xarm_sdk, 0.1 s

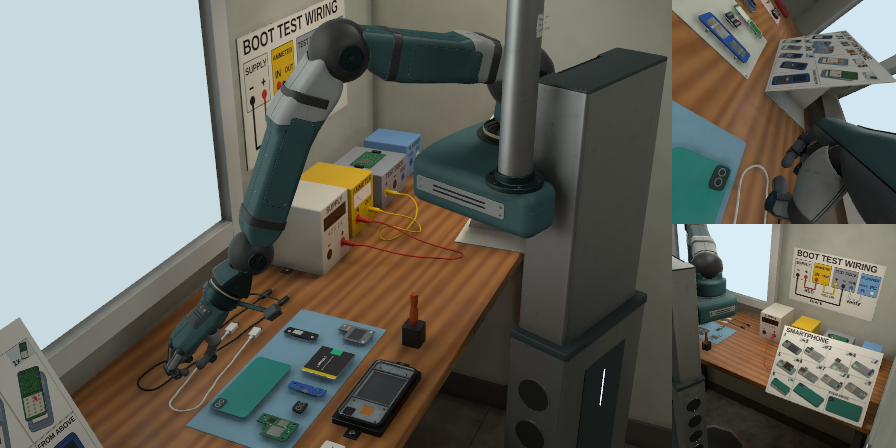R 290 578 889, 25 0 -97, 7 100 2, 6, tips 18 32 107, 18 62 108, 6 44 74. Base. Camera -764 1199 1755, 66 -61 -45, -69 -72 -4
arm.set_servo_cartesian([290.1, 578.2, 888.9, 179.0, 14.5, 176.0])
arm.set_gripper_position(54)
arm.move_thumb(17.7, 31.7, 106.6)
arm.move_index(18.2, 62.0, 108.0)
arm.move_middle(6.4, 43.6, 74.2)
base.move(0.0, 0.0, 0.0)

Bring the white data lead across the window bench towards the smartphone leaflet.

arm.set_servo_cartesian([304.0, 592.7, 874.9, 178.8, 15.8, 176.6])
arm.set_gripper_position(53)
arm.move_thumb(17.0, 31.6, 106.0)
arm.move_index(17.8, 62.0, 107.6)
arm.move_middle(6.1, 43.7, 73.8)
